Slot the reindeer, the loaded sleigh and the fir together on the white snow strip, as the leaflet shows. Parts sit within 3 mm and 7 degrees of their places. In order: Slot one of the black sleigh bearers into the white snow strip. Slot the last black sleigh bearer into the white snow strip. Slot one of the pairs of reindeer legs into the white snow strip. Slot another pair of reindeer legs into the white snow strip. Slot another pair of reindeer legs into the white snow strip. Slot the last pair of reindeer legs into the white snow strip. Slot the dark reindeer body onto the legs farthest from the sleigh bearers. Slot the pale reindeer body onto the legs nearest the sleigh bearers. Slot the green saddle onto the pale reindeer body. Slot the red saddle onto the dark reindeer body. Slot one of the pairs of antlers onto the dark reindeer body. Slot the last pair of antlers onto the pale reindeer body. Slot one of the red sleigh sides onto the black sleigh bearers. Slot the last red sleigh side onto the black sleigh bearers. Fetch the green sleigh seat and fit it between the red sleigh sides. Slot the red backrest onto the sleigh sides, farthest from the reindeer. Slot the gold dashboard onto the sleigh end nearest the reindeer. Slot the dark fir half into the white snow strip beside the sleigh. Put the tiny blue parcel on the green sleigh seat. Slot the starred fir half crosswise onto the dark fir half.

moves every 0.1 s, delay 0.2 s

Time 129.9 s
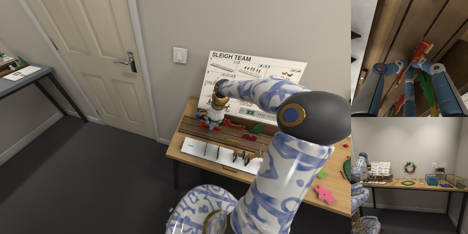C548 R552643359500600500533500594008t500488646i511506647m490506647e563545287 E516548

R500499500t500503499i498498498m502498498
R500496500t500507497i494496496m506496495
R500490500t500510496i490494494m509494493
R500483498t500510495i490494494m510493493
R500477494
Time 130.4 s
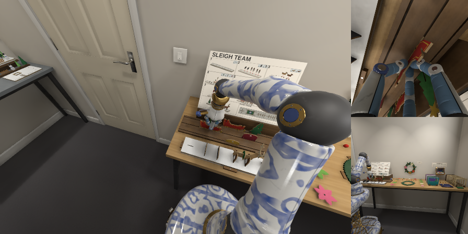C548 R552642359500600500533500595003t500489647i508505646m493504647e563545287 E516548

R499475481499500501500
R498476468
R497480459498500501500
R496484456
R497490459498500501500
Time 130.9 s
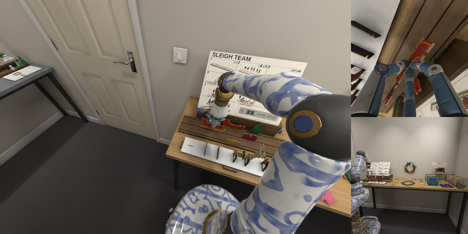C548 R552631352499600499533501594001t500490646i506504646m494504646e559539277 E516548

R498496463
R498502471498500501500
R498506480
R499508490
R500508496
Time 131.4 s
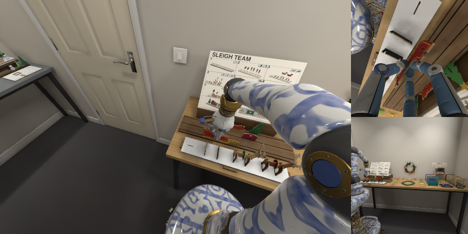C548 R550627333498600498533503594001t500490646i506504646m494504646e549534259 E516548

R500505499499500500500
hold
hold
R501502500499499502500
R501504500499498503500
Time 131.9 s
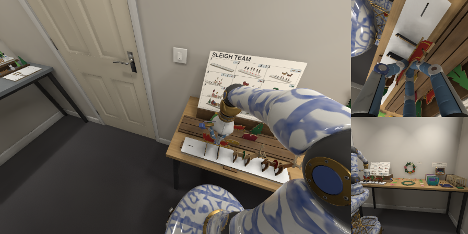C548 R550630330498600496533504594001t500490646i506504646m494504646e549534258 E516548

R501505501
R500506500
R500508500
R501509500
R501508500
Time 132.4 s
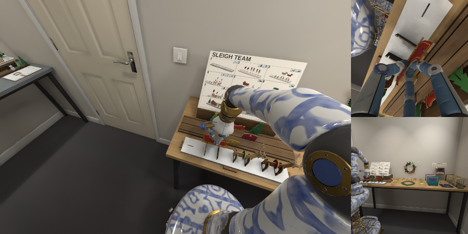C548 R550632330495600495531506595001t500490646i506504646m494504646e550534260 E516548

R500507500
R500510500
R500512500
R500509500
hold
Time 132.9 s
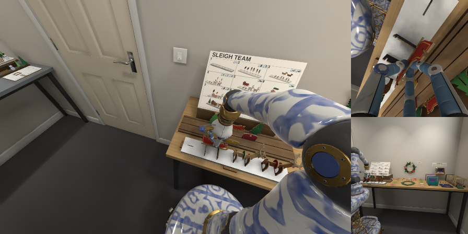C548 R550637330495600495531506595001t500490646i506504646m494504646e552535262 E516548

hold
hold
R500500499t500504498i495497497m505497497
Rt500501500i499500500m501500500
R500500500t500499500i501500500m499500500
Rt500498500i502500500m498500500
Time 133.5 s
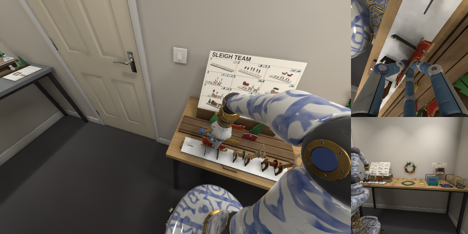C548 R550639330495600495531506595001t500490646i506505646m494504646e552535263 E516548

R500500500t500498499i502501499m498500499
Rt500497500i503501500m497501500
R500499500t500496500i504502500m496502500
R500498500t500498500
R500495500m496502500
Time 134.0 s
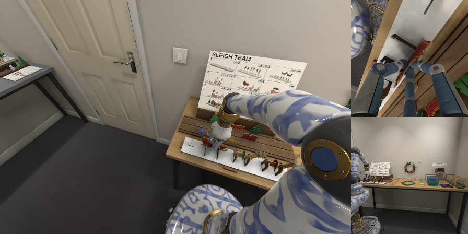C548 R550639330495600495531506595007t500487646i509506646m492506646e552535263 E516548

R500490500i502501500
R500483500
R502477501501500500500i502500500
R512476508504500499500i501500501
R523480517507501497500i501500501
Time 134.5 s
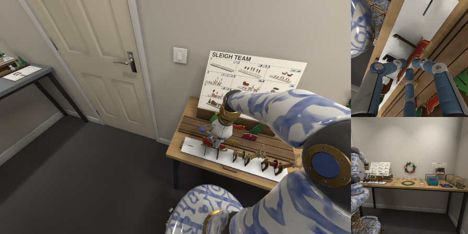C548 R550635330495600495531506595014t500485646i512508646m487508646e551534261 E516548

R533488526511501495500
R539496532515501494500
R542503534517501493500
R542507534518501492500t500499500
R537511532517501493500
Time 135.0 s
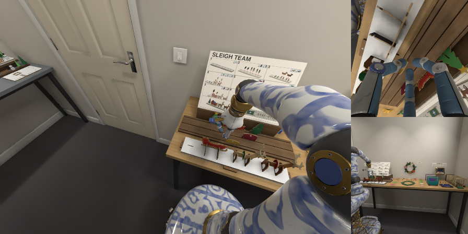C548 R563627340501599511532490594015t500485646i514508647m487508646e551534259 E516548

R533513530515501494500
R526517527511500495500
R519520522508500496500
R509522513505500498500e514506513
R502521504503500499500e510505509
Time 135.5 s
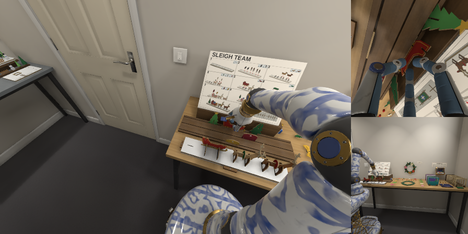C548 R582632357512593536530463588016t500484646i514508647m487508646e557536265 E516548

R500517500
R499511500
R500506500
hold
hold
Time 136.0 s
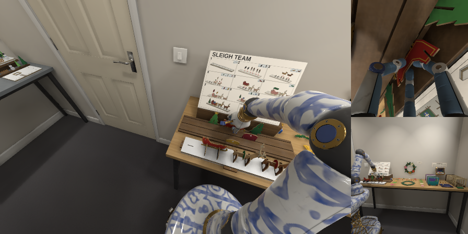C548 R584641360514591540530458586016t500484646i514508647m487508646e562538270 E516548

hold
Rt500504500i495497500m503498500
R501501499
Rt500504500m503498500
Rt500504500i495497499m504497500
Rt500504500i495496499m504497500
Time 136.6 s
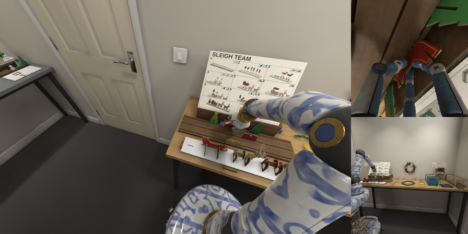C548 R585642360514591540530458586010t500487646i511507647m489507646e562538271 E516548

Rt500504500i495496499m504497500
Rt500499500i495496499m505496499
R500499500i495496499m506496499
R500496500t500504498i495496496m505496497
R499491499t500508497i491494494m508494494
R498483497t500511495i488492491m511493491
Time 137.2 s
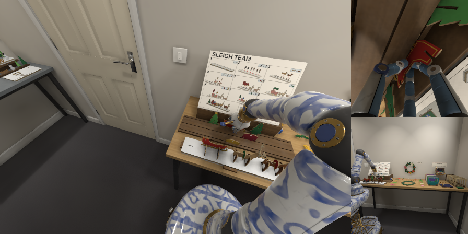C548 R585642360514591540530458586004t500488647i507505648m492506648e562538271 E516548

R497475494499500500500m511493492
R493469486496500501500t500510495
R488467479494500502500
R480466471492500503500m510494494
R472467465489500504500
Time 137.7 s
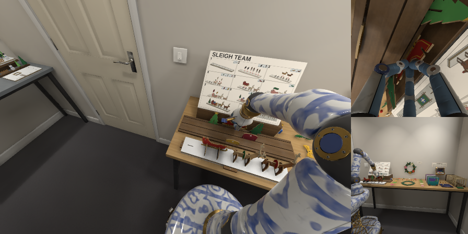C548 R583633357513592538530460587000t500490647i505504646m494504646e558536265 E516548

R466471462487500505500
R462477460486500505500
R460486460486500505500
R459495461487500505500
R461504464488500505500
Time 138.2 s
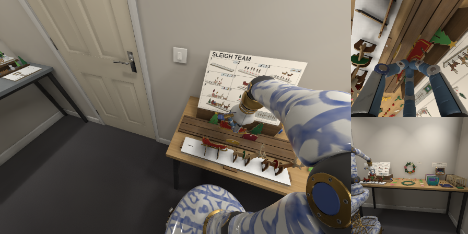C548 R568617339507598521532478592000t500490647i505504646m494504646e544533251 E516548

R466511469489500504500
R474519476491500504500
R481524483493500503500
R488524490495500502500
R494521495496500501500
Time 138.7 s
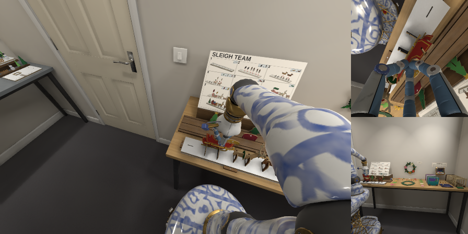C548 R550620322500600502533498594000t500490647i505504646m494504646e537534243 E516548

R498515498498500501500
R500510499
hold
R500501500
hold
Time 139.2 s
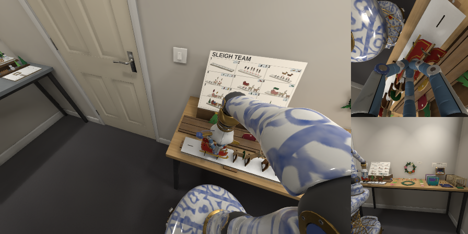C548 R546630318498600496533504594000t500490647i505504646m494504646e540533247 E516548

hold
R500500500502500499500
R500501499504500499500
R499501498506500498500
R500501499506500497500
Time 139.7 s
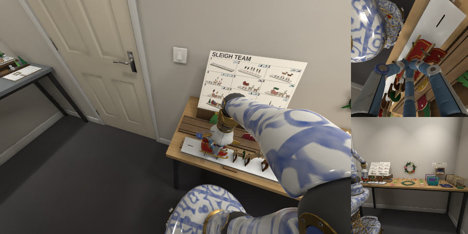C548 R546630318499600498533502594000t500490647i505504646m494504646e540533246 E516548

R500501500506500497500
R500500500505500498500e489502491
hold
R500500500
hold
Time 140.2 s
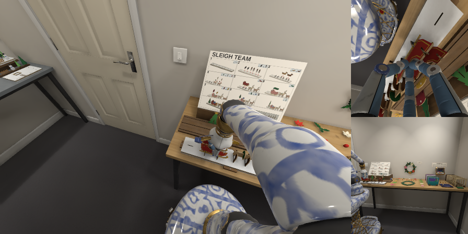C548 R546631318503600508533492594000t500490647i505504646m494504646e535534240 E516548

hold
R500502500
R500504500
R500505500
R500506500
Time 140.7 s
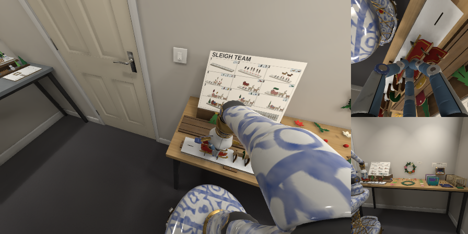C548 R546631318503600508533491594000t500490647i505504646m494504646e534534240 E516548

R500507500
R500507500
R500507500
R500507500
hold
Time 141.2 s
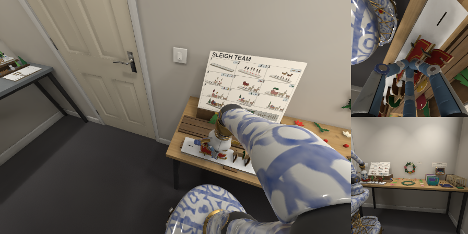C548 R546635318502600508533492594000t500490647i505504646m494504646e535534242 E516548

hold
hold
E492499
E470497
E437493
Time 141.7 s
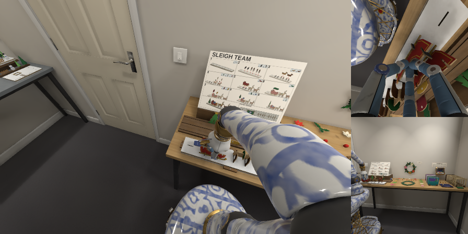C548 R546636318503600508533492594000t500490647i505504646m494504646e536534243 E516548

E403490
E376487
E362486
E363486
E380488
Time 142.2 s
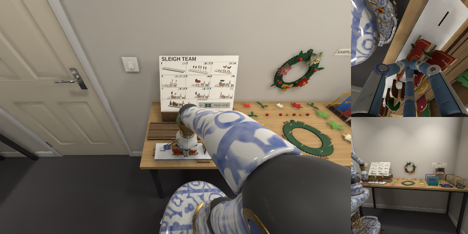C546 R507637328499600508493492599000t500490647i505504646m494504646e528535255 E493545

Ri490493493m509494494 E410491
Ri491493493
hold
Rm508494494
Ri491493494
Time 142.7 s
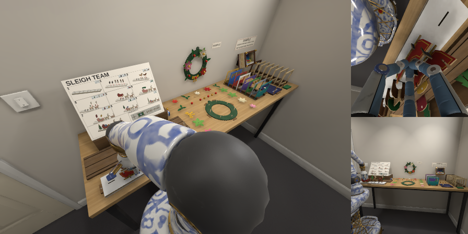C543 R456638316495600507444492582000t500490647i505504646m494504646e511536263 E463542

Ri492493494
hold
Rm507494494
Rt500508496i494494495m505495495
R500501500t500503499i500498499m500498499
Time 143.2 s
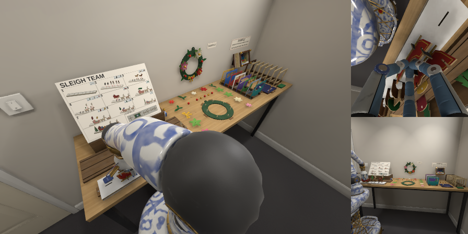C543 R455638315495600507443492581000t500490647i506504646m494504645e511536263 E462542

Rt500499500i504500500m496500500
Ri505500500m496500500
Rt500498499i505501500m496501500
R500500500t500498500m496501501
R500499500t500495500i506503501m495502501
Rt500496500m496502501
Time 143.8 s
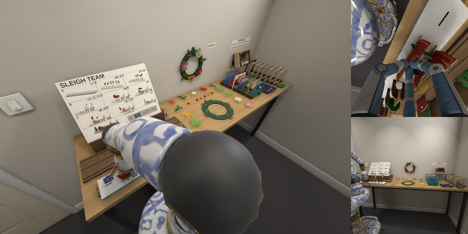C543 R455639315495600507443492581006t500488647i509505645m490505645e511536263 E462542

R500498500t500498500
R500495500
R500490500
R501482501500498500500
R502474503500496500500
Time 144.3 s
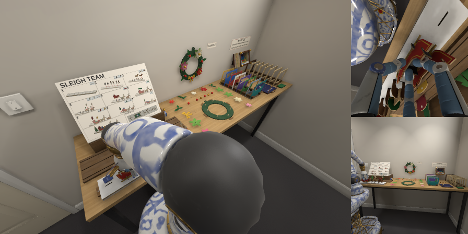C543 R455638315495600507443491581017t500484647i515508646m486507646e511536263 E462542

R507472511500489500500i499500501m501501501
R513474520500481499500
R518478526500475498500i499500500
R518481526501473498500
R517484525501471498500
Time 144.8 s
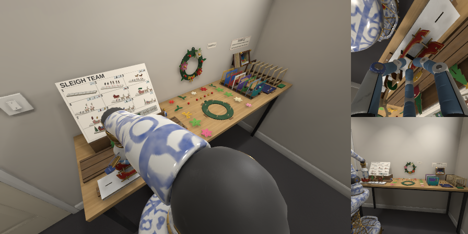C543 R458626320494600506430491571017t500484647i515508647m486508647e514537259 E462542

R516486524500471498500
R515487524500471498500
R515487523501471498500
R515487522501471498500
R515488521501472498500
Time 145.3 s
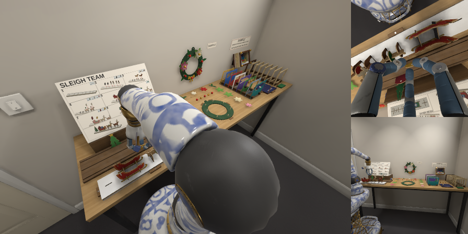C543 R467617332494600503404493528016t500484647i514508647m486508647e514536264 E462542

R515489522501471498500
R515489522500471498500
R514490522500471498500
R514490523501471499500
R515490523501472499500
